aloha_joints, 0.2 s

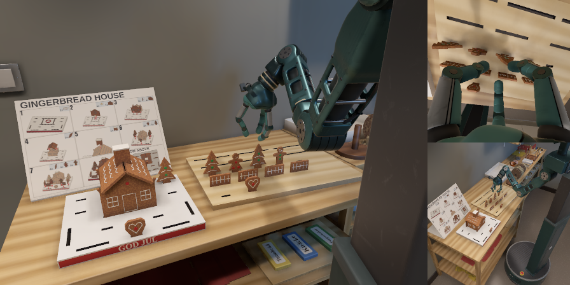R joints -3 29 97 47 -108 113, 539 115 145, 13 8 -99, 1 -100 -8, 38, tips 0 -28 153, 23 13 153, -23 13 153. Torso joints 704. Base. Camera -325 243 448, 93 0 -36, -1 -100 -2
[-0.058, 0.514, 1.697, 0.824, -1.886, 1.976, 0.26, 0.000, -0.028, 0.153, 0.023, 0.013, 0.153, -0.023, 0.013, 0.153, 0.704, 0.000, 0.000, 0.000]

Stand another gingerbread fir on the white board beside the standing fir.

[0.004, 0.594, 1.491, 0.871, -1.812, 2.110, 0.25, 0.000, -0.027, 0.153, 0.023, 0.014, 0.153, -0.023, 0.014, 0.153, 0.704, 0.000, 0.000, 0.000]
